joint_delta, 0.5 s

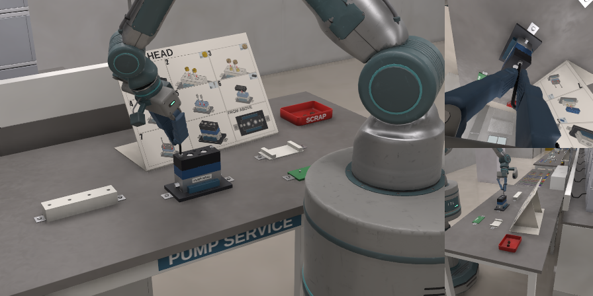R joints -47 40 104 -35 51 136, 453 297 139, 21 -42 -88, 89 46 0, 4. Torso joints 252. Base. Camera -852 577 675, 88 -26 -39, -29 -95 -3

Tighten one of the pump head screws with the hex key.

R523537421598592610496 B500500500
